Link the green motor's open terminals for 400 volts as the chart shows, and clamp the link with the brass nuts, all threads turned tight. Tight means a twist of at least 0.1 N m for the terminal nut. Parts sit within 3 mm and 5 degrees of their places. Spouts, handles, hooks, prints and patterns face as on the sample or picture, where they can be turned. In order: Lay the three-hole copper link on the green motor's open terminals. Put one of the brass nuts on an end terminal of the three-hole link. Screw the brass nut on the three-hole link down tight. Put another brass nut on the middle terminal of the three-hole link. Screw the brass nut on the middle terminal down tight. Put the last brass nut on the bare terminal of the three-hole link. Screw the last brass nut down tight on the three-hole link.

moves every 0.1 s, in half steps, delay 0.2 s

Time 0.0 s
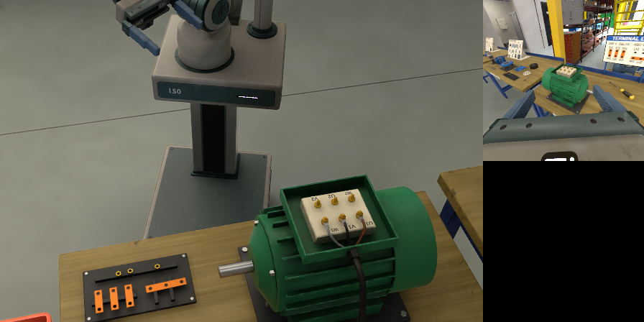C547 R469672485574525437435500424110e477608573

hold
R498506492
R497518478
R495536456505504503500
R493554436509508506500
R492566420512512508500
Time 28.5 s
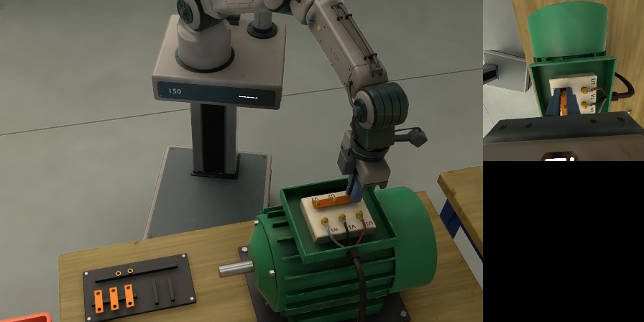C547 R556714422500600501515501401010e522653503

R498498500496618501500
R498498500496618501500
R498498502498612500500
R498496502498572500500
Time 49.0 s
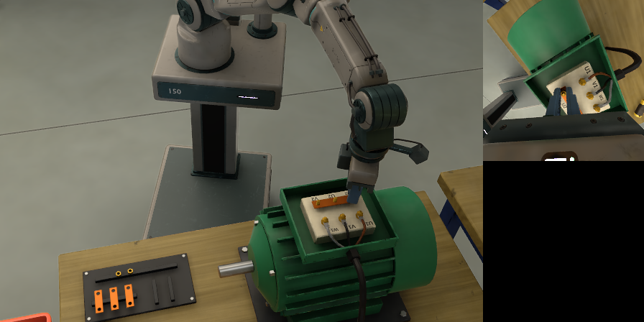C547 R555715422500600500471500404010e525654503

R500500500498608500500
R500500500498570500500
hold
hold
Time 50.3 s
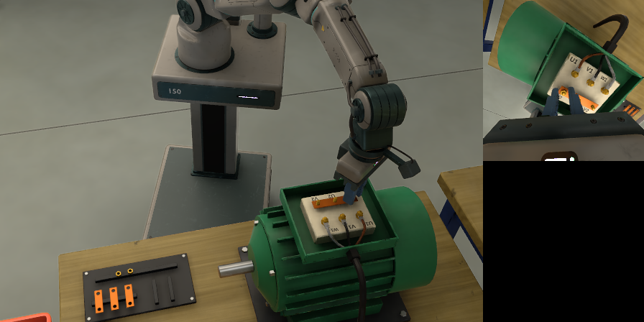C547 R555715422500600500444500417018e526654504

R498498498502382500500
R498498500502380500500
R500500502502380500500
R500500500502380502500
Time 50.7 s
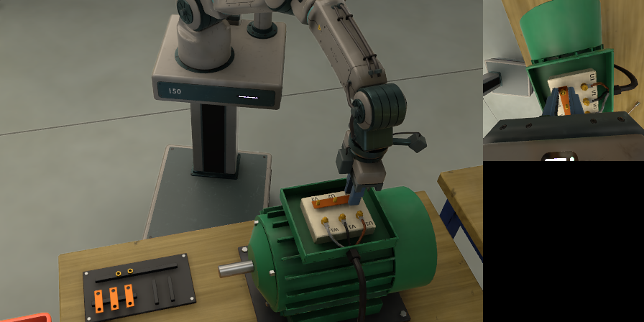C547 R555715422500600500523500403018e523652503

R498500498502382502500
R498498500502382502500
R498498500504382499500
R500500500504380499500
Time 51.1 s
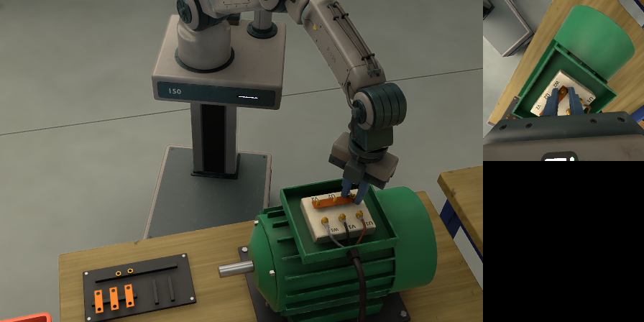C547 R555715422500600500588500453018e520651502

R500502500502380500500e491498494
R500500502502382502500
R500500502502382502500
R498500498502382500500
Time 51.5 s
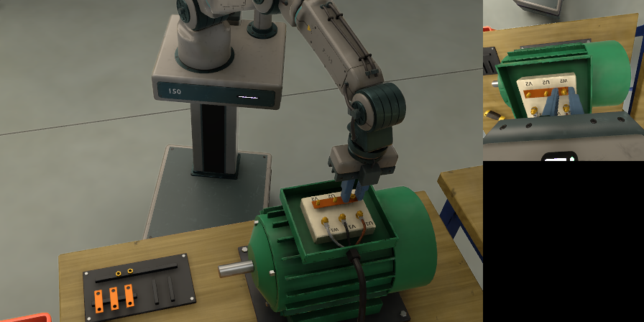C547 R555715422500600500594500534018e516650500

R498500498502380500500
R498498500502388500500
R500500500502428500500
R500500500500470500500
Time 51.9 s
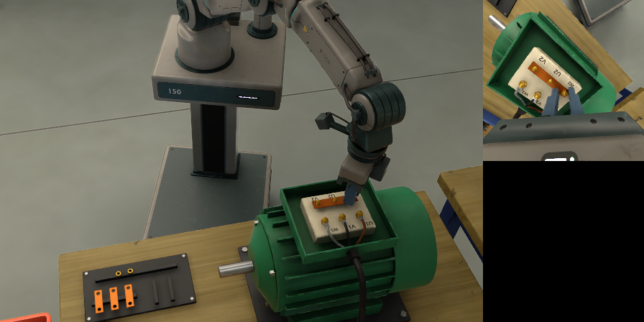C547 R555715422500600500538500593018e513650499

hold
R500498502500500500482
hold
hold
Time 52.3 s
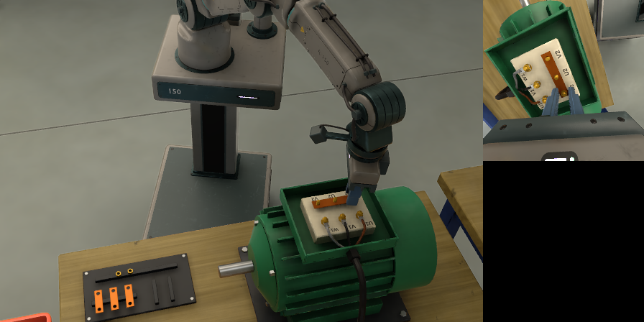C547 R555715422500600500506500600018e512650498

hold
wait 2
R500500500498542500500
R500500500498586500500
R500500500498608500500
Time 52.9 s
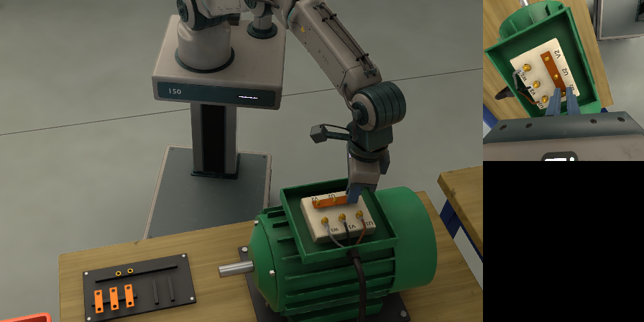C547 R555715422500600500508500600010e512650498

R500500500498608500500
R500500498496608501500
R500500498496608501500
R500500498496608501500
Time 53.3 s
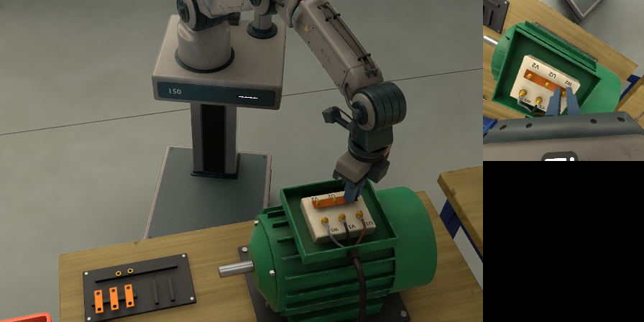C547 R555715422500600501573500568010e514650499

R500500498498608500500
R500500498496608501500
R500500498496608501500
R498500498496608501500e521502512
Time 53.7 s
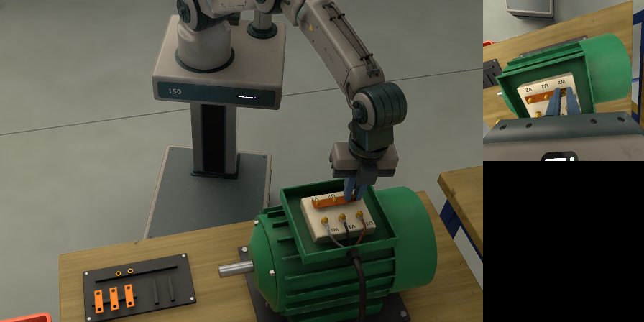C547 R555715422500600501600500499010e517651500

R498500498496608499500
R498500498496608501500
R498500498498608500500
R498500498498608500500
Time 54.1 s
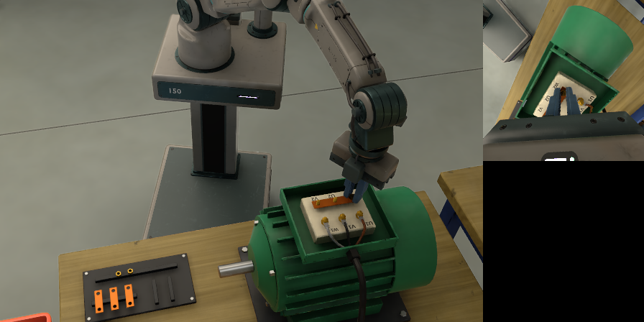C547 R556715422500600500572500430010e521651502

R498500498496608501500
R498500498496608501500
R496500501498608500500
R496500501498598500500
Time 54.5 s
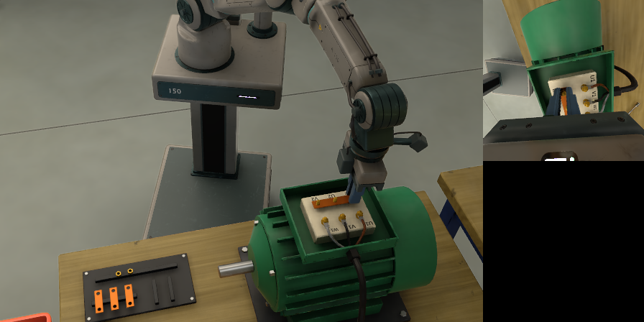C547 R556715422500600500504500400010e524653503

R496500501498584500500
R498500500498566500500
R498500500498548500500
R498500500500528500500
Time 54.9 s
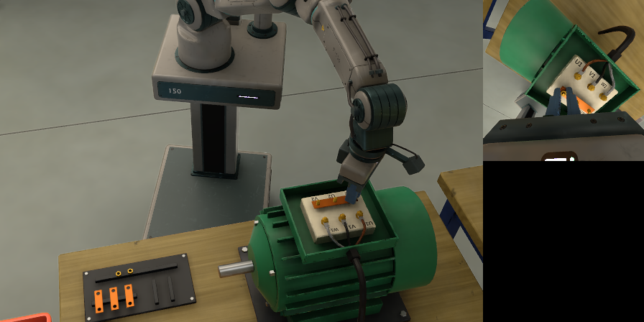C547 R555715422500600500443500418010e526654504

hold
hold
hold
R498500500500500500510
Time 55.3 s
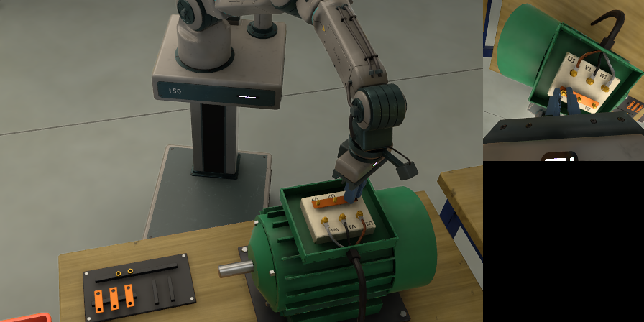C547 R555715422500600500430500428011e526654504

R498500500500500500508
R500500500
hold
R500492500
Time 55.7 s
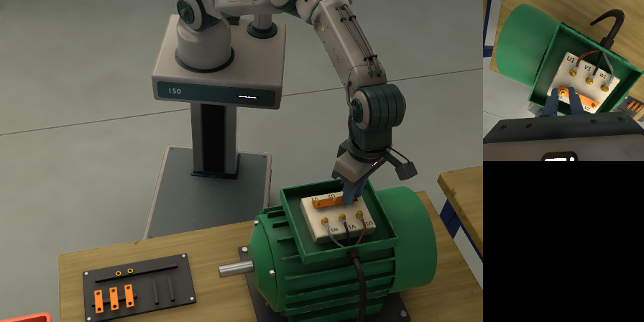C547 R555715422500600500430500428019e526654504

R500476500
R494460501498500500500
R484448501
R459450498493498497500
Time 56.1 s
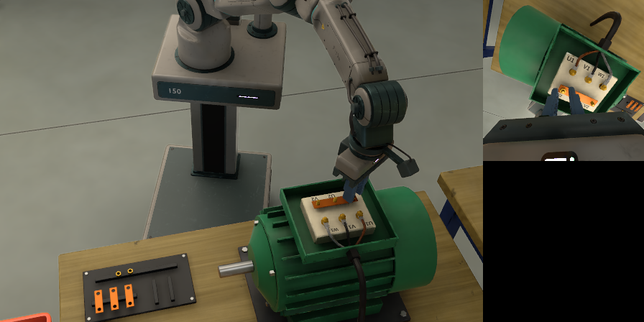C547 R555712422500600500430500428019e526654504

R425466495484496493500e479432545
R403486498475494489500
R400496498469492488500
R403502498465492491500
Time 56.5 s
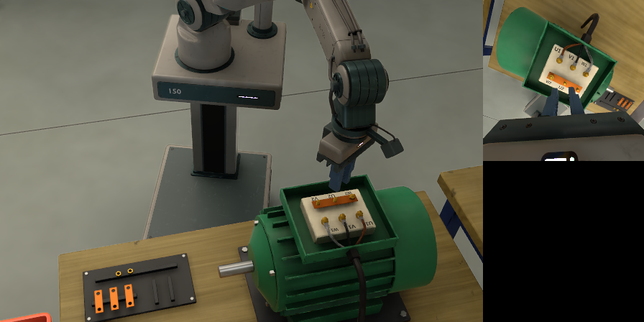C547 R545704421503600492431497427019e523646509

R405506495464492493500
R407506497464492495500
R407508497463492500500
R407512495464492501500
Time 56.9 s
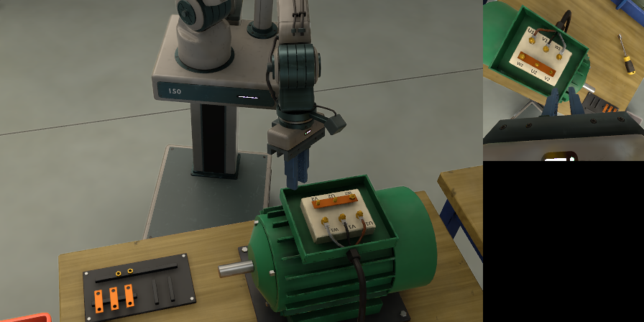C547 R525705420511594469435483426019e514629522

R403516496464492505500
R394518493471494508500
R391522494480494514500
R391528494489494517500
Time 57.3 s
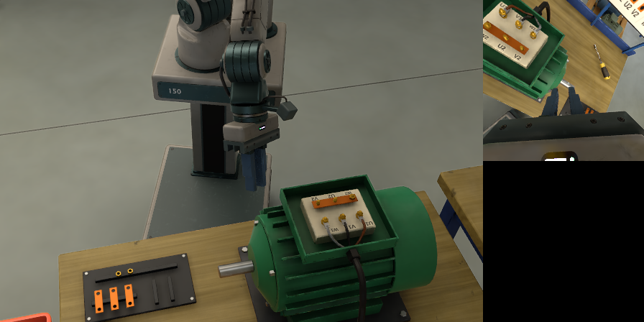C547 R506707419511584447439463430019e502620529

R393534496495494517500
R393540496500496518500
R397548495502496518500
R401554496510494518500
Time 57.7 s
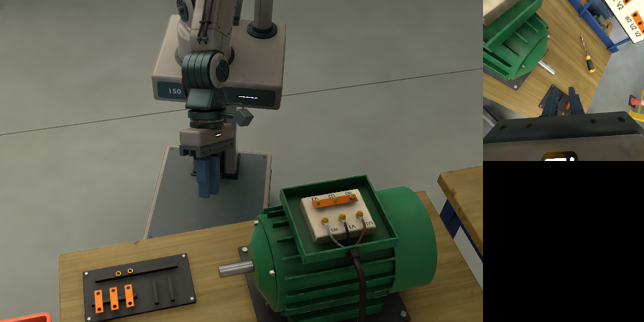C547 R483713418504581441447452430019e491618527

R403560498520494516500
R412564498529492512500
R424568497535494509500
R432570498536494505500
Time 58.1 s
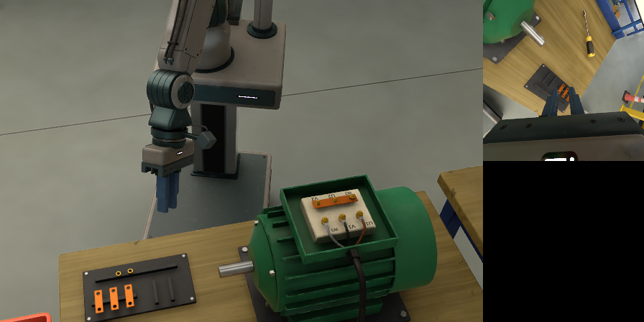C547 R463725417496586448456452424019e486622517

R440574498537492502500
R447580499539492500500
R453584500538492498500
R461592500534492497500
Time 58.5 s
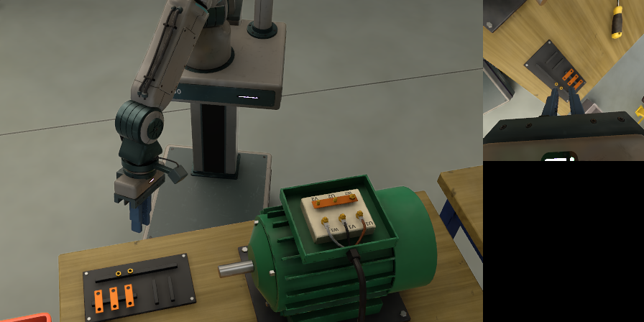C547 R450739416496596472462472412019e483634502

R467598501530492496500
R478600501524494497500
R485594499516496499500
R494576499508498498500
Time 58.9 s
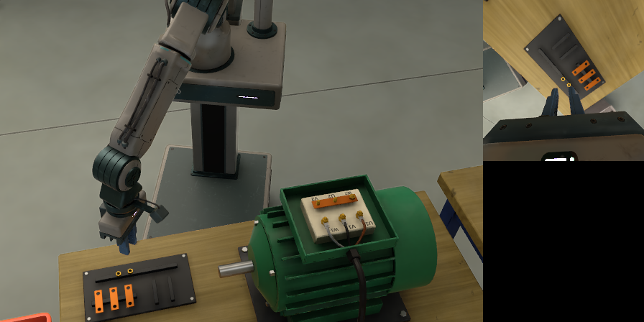C547 R443759416499600495467495406019e478652487

R496552501
R500530500
R500512500
R500502500
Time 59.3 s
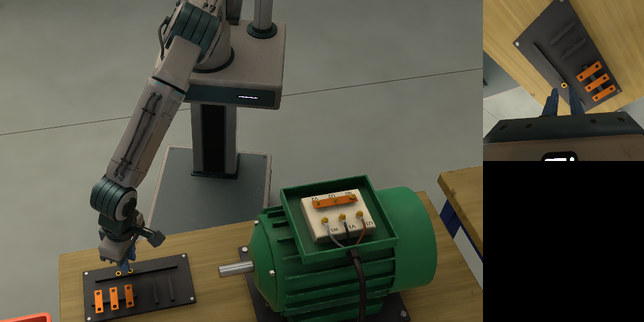C547 R441773416500600501468501405019e474664480

hold
hold
R502508500
R502516498
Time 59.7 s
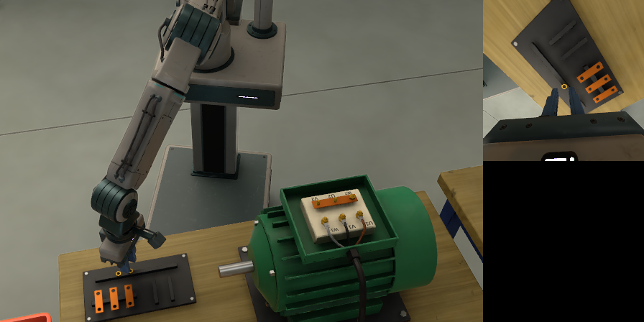C547 R441773416500600500468500405019e474665480

R502522498
R501522496
R502520498500498500500
R500516498
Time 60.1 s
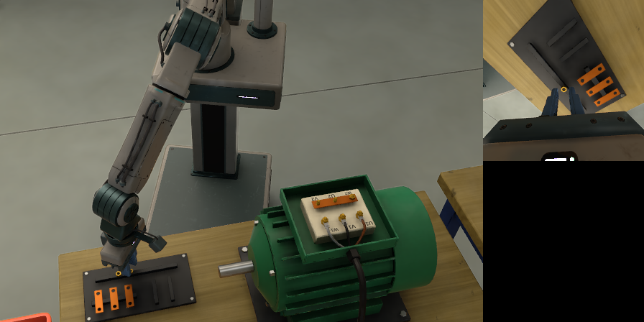C547 R441777416500600500468500405019e474667479

R500510500
hold
hold
R500500500500500500481
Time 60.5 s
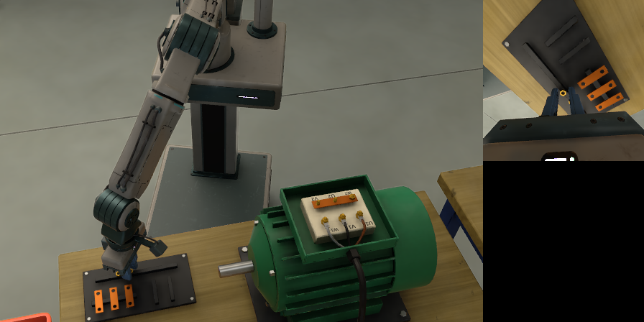C547 R441780415500600500469500405019e474669478

hold
hold
hold
R500490500
R500476500
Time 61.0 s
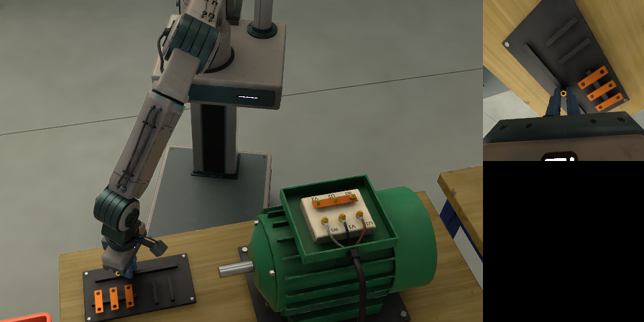C547 R442780415500600500469500405010e474670478

R500454500498500500500
R502436502496500501500e516458517
R504416501490502502500
R510402500480502504500
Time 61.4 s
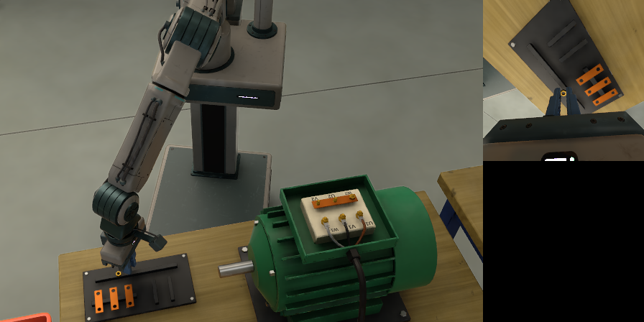C547 R442773415500600499469499405010e474666479

R514396499471504506500
R520400500464504505500
R527408501462504504500
R533412501462502504500
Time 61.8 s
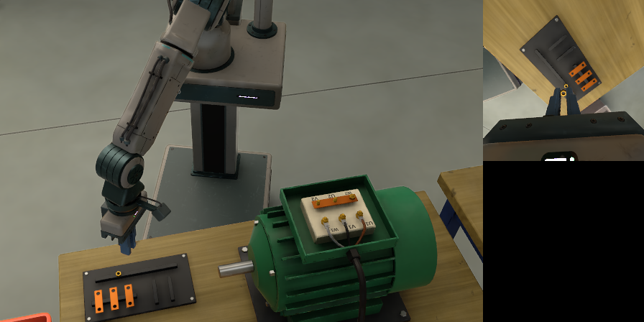C547 R444754415497599484467484407010e479650488

R539414500460502502500
R547416500459502500500
R557418500463504498500
R572418501470502494500
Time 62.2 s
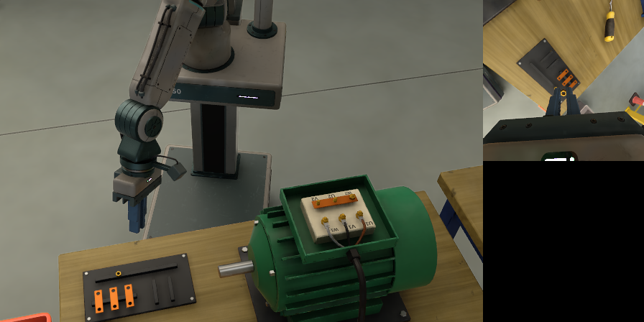C547 R451736416494590457466458416010e481632503

R586422501480502490500
R592428501489502488500
R598438502497500486500
R605446503501500485500
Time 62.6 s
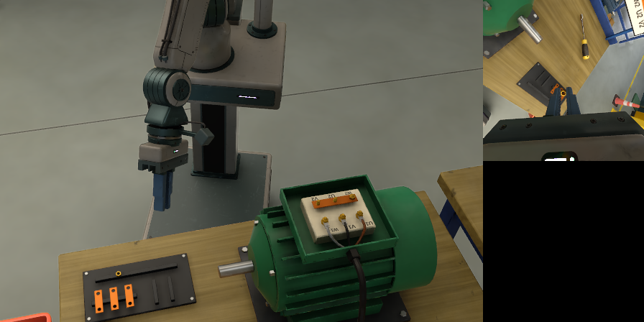C547 R466719416497581441461445426010e482621518

R607456504505500487500
R611464503514502487500
R609472502524502489500
R605480503533502493500
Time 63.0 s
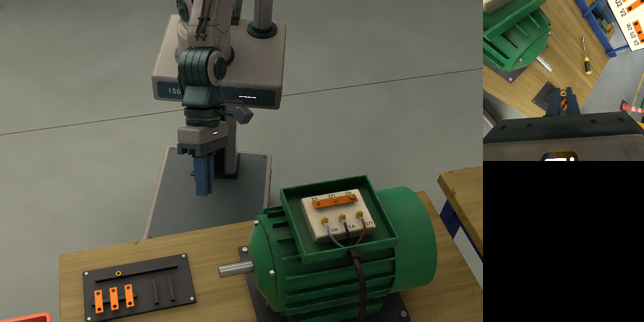C547 R487709417505582443456450425010e492619526

R598486502538502498500
R597490502539504500500
R597494502539504502500
R597496504540504504500
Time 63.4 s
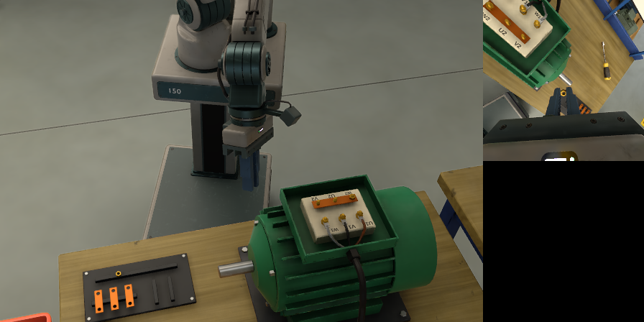C547 R508705418508593463453471417010e504623524

R599500504538506506500
R605504505535506509500
R605510505526502509500
R595518505515500505500
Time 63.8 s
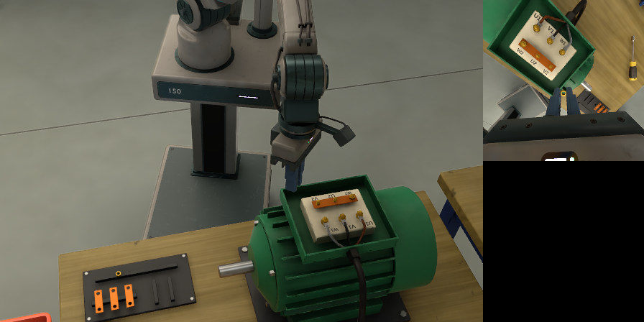C547 R529704419504599489451493413010e514635513

R570526504509500502500
R541528502
R516524499
R504512499
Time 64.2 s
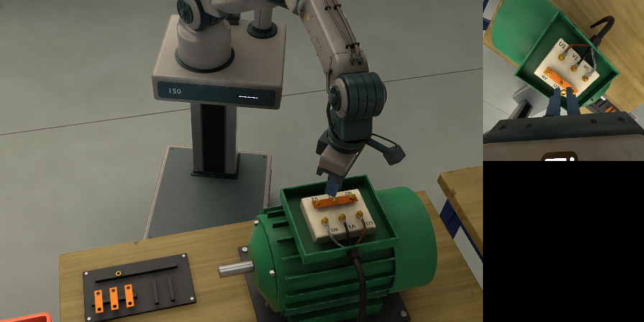C547 R546708420499600500451500413010e521649504

R500502500
hold
hold
R498502500
R500506500
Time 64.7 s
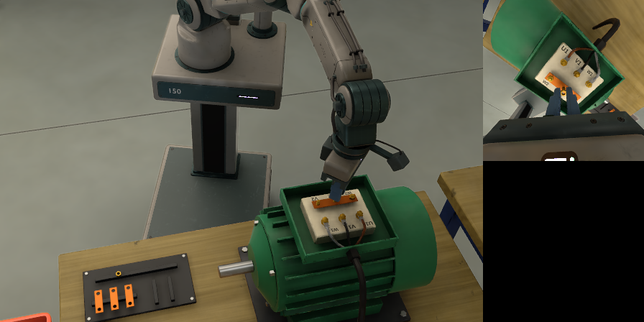C547 R547711420500600500451500413010e522651503

R500510500
R500512500
R500512500
R500512500
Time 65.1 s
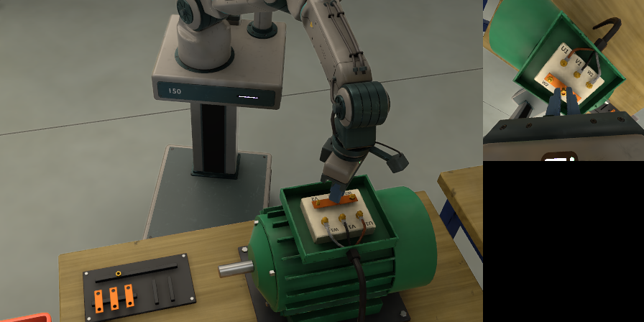C547 R547712420500600500451500413010e522652503

R500510500
hold
hold
R500502500500498500510
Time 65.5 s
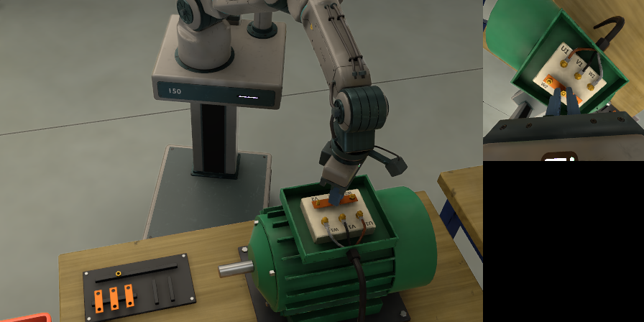C547 R547714420500600500451500413010e523652503

R500502500500490500508
R500500500500454500500
R498498500500414500500
R498496500502388500500
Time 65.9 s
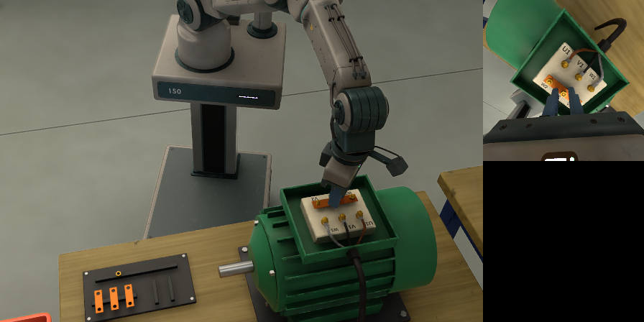C547 R547714420500600500456500410018e523652503

R498496498502382500500
R498496500504382499500e487494495
R498498500504382499500
R500500500502380500500
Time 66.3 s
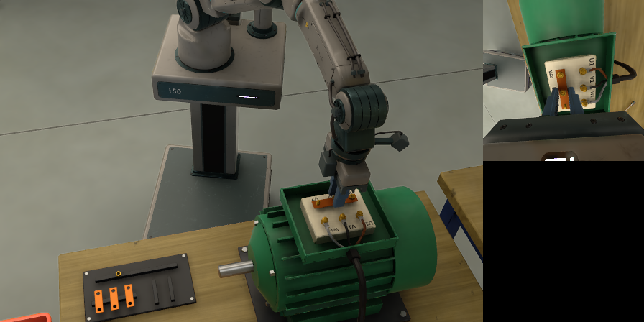C547 R547714419500600500530500405018e519650503

R498500498502380500500
R498500500502382502500
R500500500502382502500
R500500500502380500500
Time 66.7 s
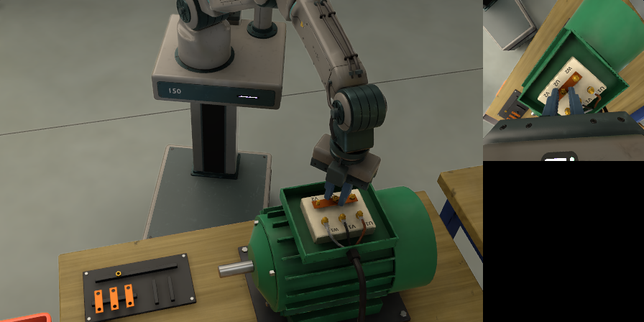C547 R547714420500600500591500459018e516648501

R498500500502380500500
R498500500502382500500
R500500500502382502500
R500498500502382502500
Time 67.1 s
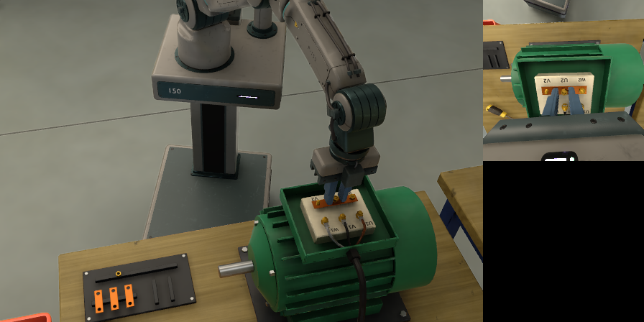C547 R547714420500600500591500540018e512647500

R500500500502380502500
R498500498504380499500
R500500498504382499500
R498500498502382500500
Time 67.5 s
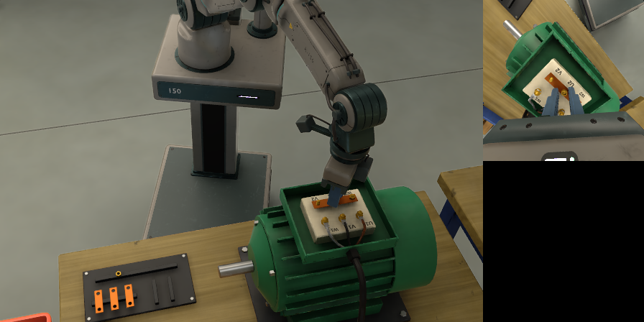C547 R547714420500600500531500595018e508647498

R500500502502382500500
R500500502502380500500e489502496
R498500498502380502500
R500500500502380502500
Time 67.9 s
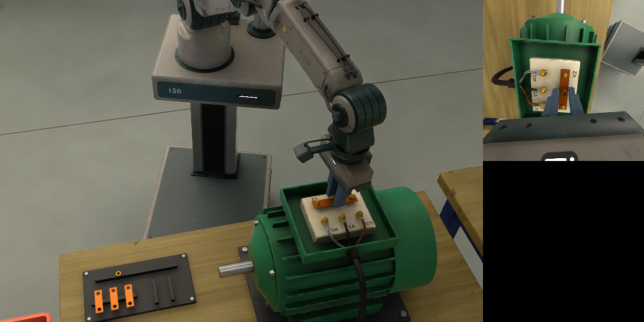C547 R547714420500600500451500587018e504647496

R500500500502386500500
R498502500502406500500
R498502500500430500500
R500500500500460500500
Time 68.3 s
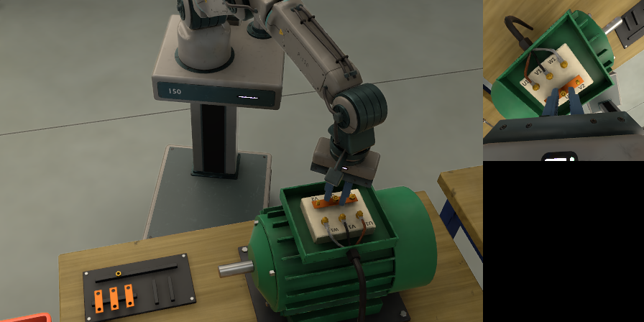C547 R547714420500600500403500524018e502648494

hold
hold
R500500500500502500482
hold
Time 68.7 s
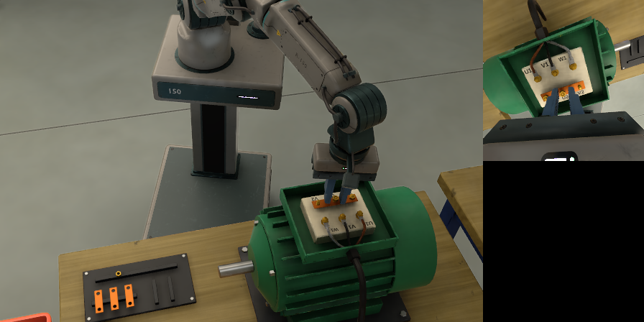C547 R547714420500600500400500499018e500648494

hold
R496500501500500500500
hold
hold
R498500500500544500500
